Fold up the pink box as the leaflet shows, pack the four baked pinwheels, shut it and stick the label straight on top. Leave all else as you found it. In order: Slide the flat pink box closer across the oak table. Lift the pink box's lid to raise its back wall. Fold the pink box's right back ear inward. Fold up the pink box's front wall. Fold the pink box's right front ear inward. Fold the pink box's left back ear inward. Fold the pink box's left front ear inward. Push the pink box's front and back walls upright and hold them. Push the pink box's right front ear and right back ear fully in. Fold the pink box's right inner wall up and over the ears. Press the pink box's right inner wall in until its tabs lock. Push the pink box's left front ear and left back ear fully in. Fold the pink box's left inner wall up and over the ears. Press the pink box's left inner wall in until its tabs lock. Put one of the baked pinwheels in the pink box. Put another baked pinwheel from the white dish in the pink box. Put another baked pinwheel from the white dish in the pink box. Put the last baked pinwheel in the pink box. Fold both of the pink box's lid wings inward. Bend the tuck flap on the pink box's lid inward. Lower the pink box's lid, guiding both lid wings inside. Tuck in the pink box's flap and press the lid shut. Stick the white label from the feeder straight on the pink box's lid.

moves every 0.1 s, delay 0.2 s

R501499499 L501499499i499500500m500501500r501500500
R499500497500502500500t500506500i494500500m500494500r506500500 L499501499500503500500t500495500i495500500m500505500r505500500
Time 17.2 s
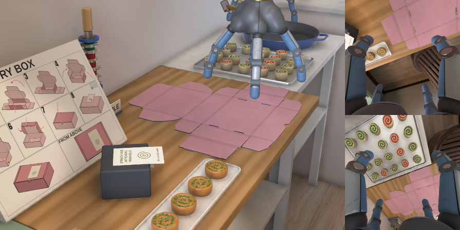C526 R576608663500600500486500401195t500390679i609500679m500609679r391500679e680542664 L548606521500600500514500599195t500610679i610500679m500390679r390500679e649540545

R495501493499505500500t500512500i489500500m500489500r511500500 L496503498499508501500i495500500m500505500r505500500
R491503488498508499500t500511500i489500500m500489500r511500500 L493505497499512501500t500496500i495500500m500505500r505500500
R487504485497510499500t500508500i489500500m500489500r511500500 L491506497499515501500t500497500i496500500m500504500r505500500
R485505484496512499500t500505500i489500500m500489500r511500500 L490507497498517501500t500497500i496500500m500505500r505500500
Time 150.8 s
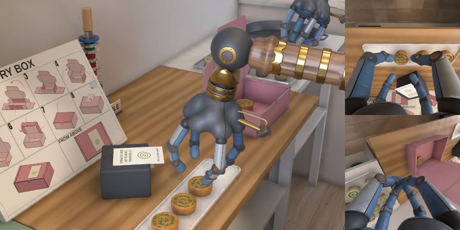C526 R594623623452584475413451505005t500488676i507500675m499512675r492499675e688573556 L514643478482598510525515404069t500545679i545500679m500456679r456500679e627574439

Rt500500499i498500499m500498499r502500499
Rt500497501i502500502m500502502r497500502
Ri502500501
Rr499500501
Rt500503499i496501498m501495497r503500498
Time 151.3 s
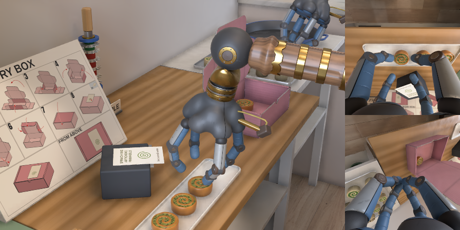C526 R594623623452584475413451505011t500484677i509500676m499515677r490499676e688573556 L514643478482598510525515404069t500545679i545500679m500456679r456500679e627574439

Rt500512494i483500490m501482489r517500490
Rt500519488i473501480m501471480r527500480
Rt500514491i479500485m501478485r521500485
Rt500507496i488500493m500488493r512500493
Rt500500499i497500499m500497499r503500499
Rt500497501i502500501m500502501r498500501
hold
Ri501500500
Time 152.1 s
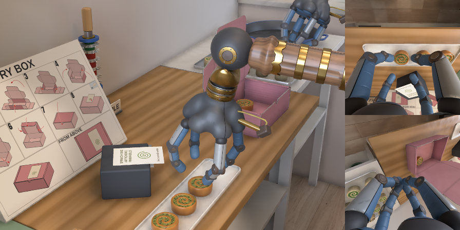C526 R594623623452584475413451505011t500484677i509499677m499514677r490499677e688573556 L514643478482598510525515404069t500545679i545500679m500456679r456500679e627574439

Rt500503498i496500497m500495497r504500498
Rt500512493i484500489m500483489r516501490
Rt500520488i474500480m500473480r526501480 L501506501
Rt500512493i483500488m500482488r517501488 L501516503
Rt500505497i492500495m500492495r508500495 L501521503
Rt500498501i501499501m500501501r499500501 L501520502
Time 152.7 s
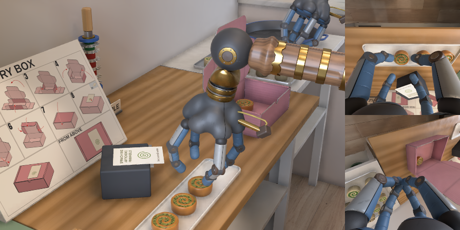C526 R594623623452584475413451505005t500487675i507500675m499512675r492499675e688573556 L514645479482598510525515404069t500545679i545500679m500456679r456500679e626574439

Rt500498502i503499502m500502502r498499502 L500516500
Rt500499501i502499501m500501501 L501514500
L501509500
Rt500505497i494499497m500491496r506500496
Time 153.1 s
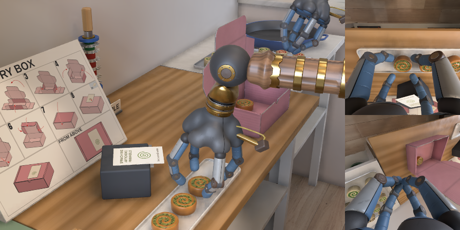C526 R594623623452584475413451505011t500484678i510499676m499515677r490499677e688573556 L514653480482598510525515404069t500545679i545500679m500456679r456500679e626574441

Rt500513492i482499488m501479487r518500487
Rt500514491i481499487m500478486r519499486 Lt500501500
Rt500507496i491500494m500489494r509500494
Rt500499500i500500501m501499500r500499500 Lt500502500
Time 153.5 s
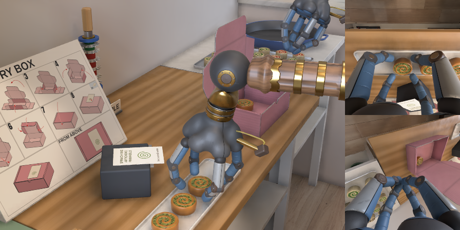C526 R594623623452584475413451505005t500486676i507498675m499511675r492498675e688573556 L514655480482598510525514404069t500544679i544500679m500456679r456500679e626574442

Rt500498501i502500502m501501501r498499502 L501501499
Ri502500501
Lt500502501
Rt500502499i499501499m501497499r501500499
Rt500511494i486501491m501485491r514499491 Li501501501
Rt500519488i475501482m501474481r524499481 Li502501501
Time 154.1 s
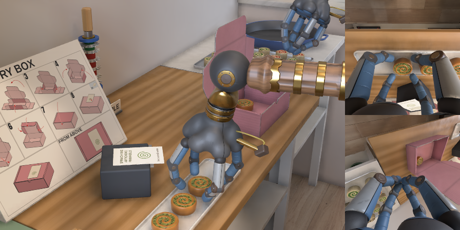C526 R594623623452584475413451505009t500483677i510498676m500512677r490497677e688573556 L515655480482598510525514404069t500544678i544500679m500456679r456500679e626574441

Rt500516490i478501484m500477484r522499484 Lt500502502
Rt500509494i487501491m500487491r512500491
Rt500502498i496500498m500496497r503500498
Rt500498501i503500502m500502501r497500502
Rm500502501 Lt500503501
hold
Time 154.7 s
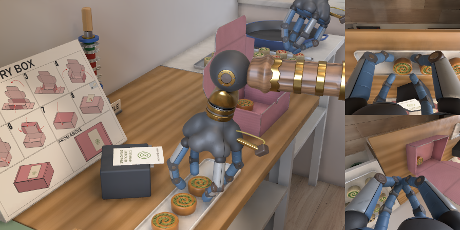C526 R594623623452584475413451505010t500483677i509498676m499512676r490497676e688573556 L515655480482598510525514404069t500544679i545500679m500456679r456500679e626574441

Rt500502499i499500499m500498499r501500499
Rt500510494i487500491m500485491r513500491
Rt500518488i476500482m500474482r524500482 Lt500504501i502500500
Rt500516490i478500484r522500484 Lt500499500i498500500m500502500r503500500
Rt500509495i488500492m500486491r513500492 Lt500495500i495500500m500505500r505500500
Rt500503498i496499498m500495497r504500498 Lr505500500
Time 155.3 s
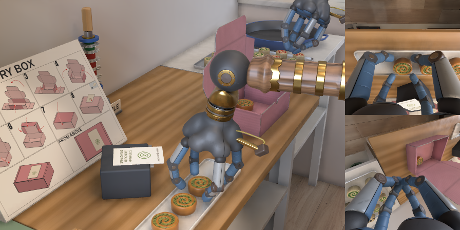C526 R594623623452584475413451505004t500485676i507498674m499509675r492497674e688573556 L515655480482598510525514404067t500543679i544500679m500456679r457500679e626574441

Rt500498501i504499502m500502501r496500502 Lt500495500i495500500m500505500r505500500
Rt500498501m500502501r497500502 Lt500495500i495500500m500505500r505500500
Lt500495500i495500500m500505500r505500500
Rt500503498i497499498m500496498r503500498 Lt500495500i495500500m500505500r506500500
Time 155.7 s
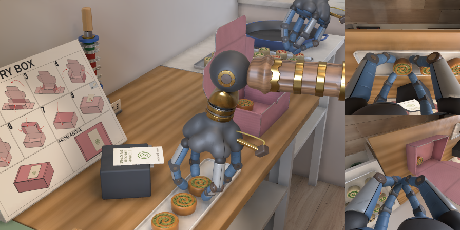C526 R594623623452584475413451505010t500482677i511497676m499512676r489497676e688573556 L515655479482598510525514404054t500536679i537500679m500462679r463500679e626574441

Rt500512493i484500490m500483490r517501490 Lt500499500i499500500m500502499r502500499
Rt500520488i473500481m500473481r527501481 Lt500497498i495500498m500507497r506500497
Rt500514491i480500486m500480486r520501486 Lt500495497i492500496m500509496r509500496
Rt500507496i489500494m500489493r511501493 L500500500t500495498
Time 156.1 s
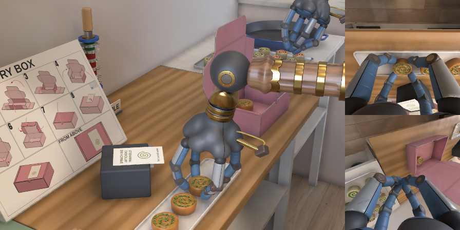C526 R594623623452584475413451505004t500486676i508497674m499509675r492497675e688573556 L515655480482598510525514404052t500535679i536500679m500463679r464500679e626574441

Rt500501499i498501499m500498499r502500499 L500492500i493500497m500508497r508500497
Rt500498501i503501502m501503502r497500502 L501484500i494500498
Rm501502501 L504477504
L507473511501501501500
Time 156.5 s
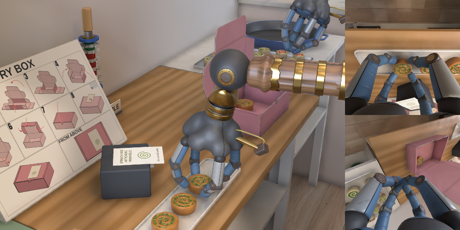C526 R594623623452584475413451505008t500483677i509498676m499511676r490497676e688573556 L514652480482598510525515404052t500535679i535500678m500464679r464500679e626574440

Rt500503498i496501498m501496497r504499498 L513475525e501499488
Rt500511493i484501489m500483489r516499489 L520480538502501502500e500499489
Rt500519488i474501480m501473480r526499480 L524483546502501502500e501500495
Rt500514492i481501486m501480486r519499486 L523485545502501502500e501501502
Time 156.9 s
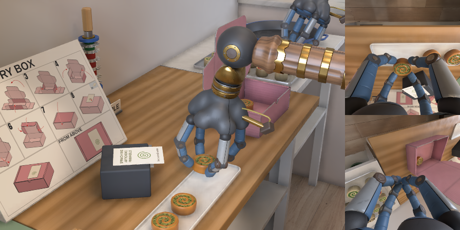C526 R594623623452584475413451505005t500485676i508498675m499510675r492497675e688573556 L521641493479597512523517404051t500535679i536500678m500464679r464500679e627573435

Rt500507497i490501494m501490494r510500494 L523486546502501502500e500501506
Rt500500499i499500500m500498500r501500500 L523486546502501502500e499500509
Rt500497501i504500502m500503502r497500502 L523486546502501502500
L523487546502501502500
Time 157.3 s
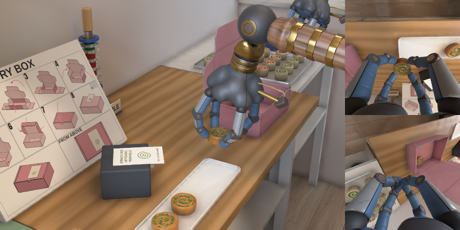C526 R594623624452584475413451505008t500483676i509498675m499511676r490497676e688573556 L531635513476596515521520404051t500535679i536500678m500464679r464500679e627573436

Ri502500501r498501501 L522489546502501503500
Rt500503498i495501498m500495497r503500498 L522489546502501503500
Rt500512494i482501490m500482490r516501490 L522490546502501503500
Rt500519488i472501480m500472480r527501480 L522491547503500503500
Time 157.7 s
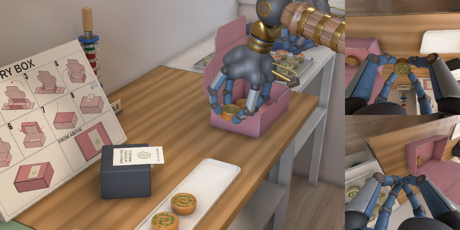C526 R594623624452584475413451505010t500482677i511498676m499512676r489497676e688573556 L539630531473595517520523405051t500535679i536500678m500464679r464500679e628574442

Rt500514492i479501486m500479486r520501486 L522493547503500504500
Rt500507496i489500493m500488493r511500493 L521495548504501505500
Rt500501500i498500499m500497499r502500499 L520500547504501506500
Rt500497501i502500501m499502501r498500502 L518505545504501507500
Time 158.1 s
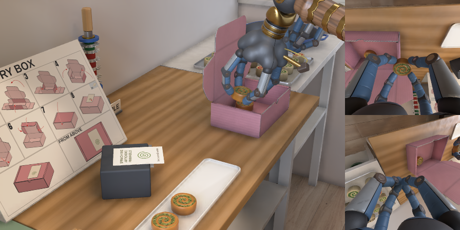C526 R594623624452584475413451505005t500485676i508498675m499510676r491497675e688573556 L549628556466592522517529406051t500535679i536500678m500464679r464500679e629573452

Rr498500501 L512512537505501507500
L506518524505501507500
Rt500503499i496500498m500495497r504500498 L502513511504501505500
Rt500513494i483500490m500483489r516500490
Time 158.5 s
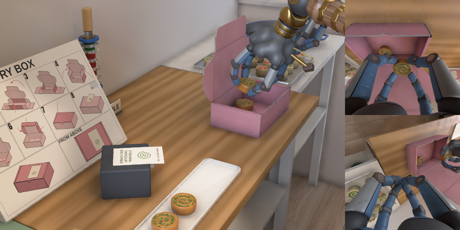C526 R594623624452584475413451505011t500482677i510498676m498512677r489497677e688573556 L553633570458587527513535407051t500535679i536500678m500464679r464500679e631573458

Rt500520488i473501480m499473480r526500480 L500500497
Rt500514492i480501486m500480486r520500486 L500500498
Rt500507496i489501493m500489493r511500493
Rt500501499i498500499m499498499r502500499
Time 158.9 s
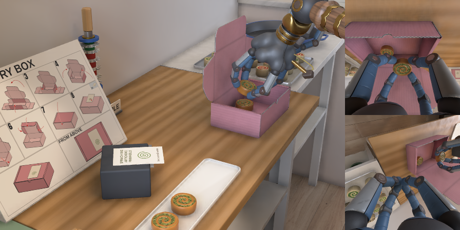C526 R594623624452584475413451505005t500485676i507498675m498509675r491497675e688573556 L553634571457586528512537408051t500535679i536500678m500464679r464500679e631573457

Rt500498501i503500502m499502502r497500502
Rt500498501i502500501m499502501r498500501
hold
Rt500502499i498500499m499497498r502500499
Rt500512494i485500490m499485490r515500490
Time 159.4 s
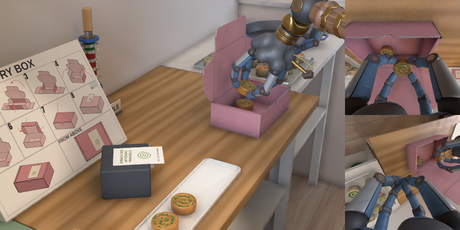C526 R594623624452584475413451505011t500482677i509498677m497513677r488497677e688573556 L553634571457586528512537408051t500535679i536500678m500464679r464500679e631573457

Rt500519488i474500481m499474481r525500481
Rt500515491i479500485m500479485r521501485
Rt500508495i488500492m500488492r512500492
Rt500501499i497500499m500497499r503500499
Rt500498501i503500502m501503502r498500502
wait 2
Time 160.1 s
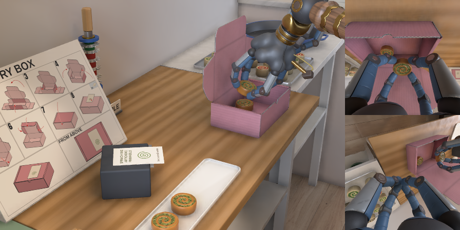C526 R594623624452584475413451505010t500483677i508499676m497512677r489496677e688573556 L553634571457586528512537408051t500535679i536500678m500464679r464500679e631573457

hold
Rt500507496i490500494m501489494r510500494 L498506500
Rt500515491i478500485m501476485r521499485 L495514501
Rt500517489i476500482m501474482r523499482 L493520502
Rt500510494i485500490m501485490r514500490 L492524503
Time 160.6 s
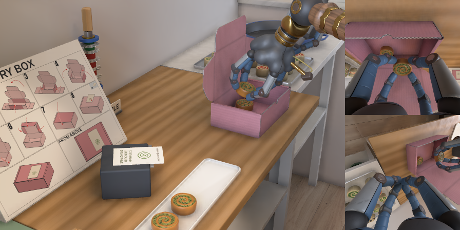C526 R594623624452584475413451505006t500485676i507498675m497510675r491496675e688573556 L552637571457586528512537408051t500535679i536500678m500464679r464500679e630573459

Rt500503498i494500497m501494497r505501497 L492525503
Rt500498501i503500502m501502502r497501502 L492524503500499501500e502497516
Rm500502501 L494519502
Rt500499500 L497514502
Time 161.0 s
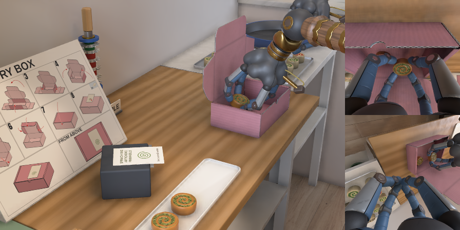C526 R594623624452584475413451505008t500483677i507498676m497511676r489496676e688573556 L548648573456586528513536408051t500535679i536500678m500464679r464500679e630572464

Rr500501500 L496509500
Rt500508495i489500493m500488492r511501493 L498506499
Rt500517490i477500484m500476484r522501484 L499502499
Rt500518489i476500482m500475482r523501482
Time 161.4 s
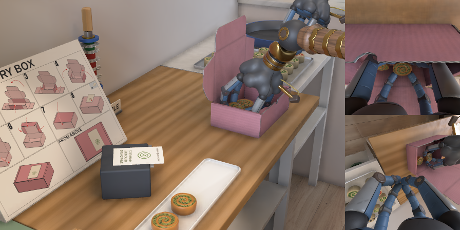C526 R594623624452584475413451505007t500484676i507498675m497510676r490496675e688573556 L546654574456585528513536408051t500535679i536500678m500464679r464500679e630571467

Rt500510494i485501490m500485490r514501490 Lt500495498i493501498m499507498
Rt500503498i494501496m501494496r505501497
Rt500498501i503500501m501503501r497500502
Rt500498501i502500501m501502501r498500502
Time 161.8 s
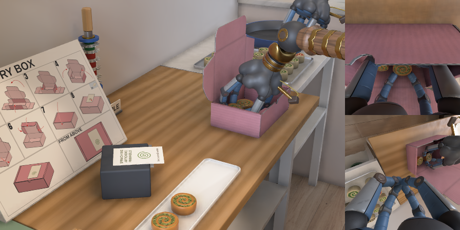C526 R594623624452584475413451505006t500485676i506498675m497510675r490496675e688573556 L546654574456585528513536408051t500535679i535500679m500464679r464500679e630571467

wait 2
Rt500510495i488500492m501487492r514501492
Rt500518490i477500483m501476483r526501483
Rt500517490i477500484r525501483
Rt500510495i486500491m500486491r515501491
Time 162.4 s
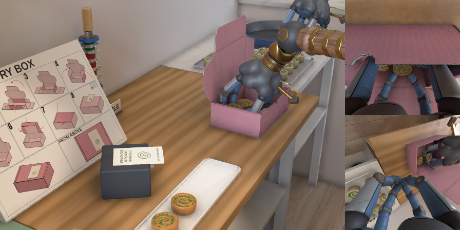C526 R594623624452584475413451505005t500485676i507498675m498510675r491497675e688573556 L546654574456585528513536408051t500535679i535500679m500464679r464500679e630571467

Rt500503498i495500497m500495497r506501497
Rt500498501i503499502m500502502r499502501
Rm500502501
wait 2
Rt500509495i488499492m500487492r513501492
Rt500517489i477499483m500476483r524501483
Ri478499483m499476483r523501483
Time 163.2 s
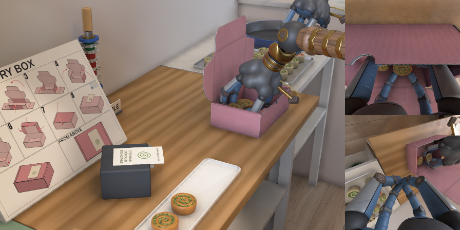C526 R594623624452584475413451505011t500483677i509498676m498513677r490498677e688573556 L546654574456585528513536408051t500535679i535500679m500464679r464500679e630571467

Rt500509495i487499491m499486491r514501491
Rt500502499i496499498m500495498r505501497
Rt500497501i503500502m500503501r498501501
Rm500503501r498500501
hold
Rt500505498i495500497m500494497r506500497
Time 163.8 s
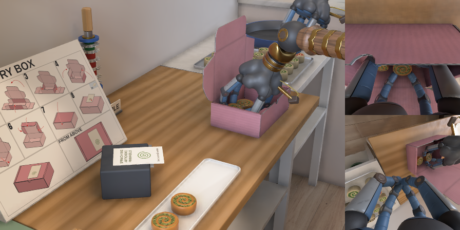C526 R594623624452584475413451505012t500482677i509499676m498514676r489498676e688573556 L546654574456585528513536408051t500535679i535500679m500464679r464500679e630571467

Rt500514493i482500488m501480488r519501488 Lt500496498i494500497m500506498r506500498
Rt500518489i475500482m500474482r525501482 Lt500498499i498500499m500502499r502500499
Rt500510494i485500490m500484490r516501490 Lt500501500i501500500m500499500r499500500
Rt500504498i494500497m501494497r507501496 Lt500501500i501500500m500499500r499500500
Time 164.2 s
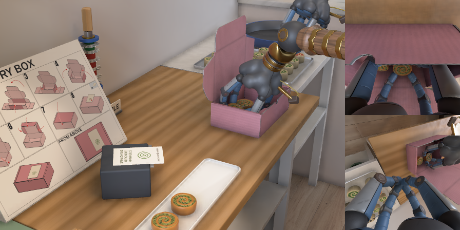C526 R594623624452584475413451505005t500486676i507499675m498511675r492498675e688573556 L546654574456585528513536408053t500536679i536500679m500463679r463500679e630571467

Rt500497501i502500501m501502501r498500501 Lt500502500i502500500m500498500r498500500
Ri502500501m501502501 Lt500502500i502500500m500498500r498500500
Lt500505500i505500500m500496500r496500500
Rt500502499i498500499m501497499r503500499 Lt500508500i507500500m500494500r494500500
Rt500512494i485500491m501485491r515500491 Lt500508501
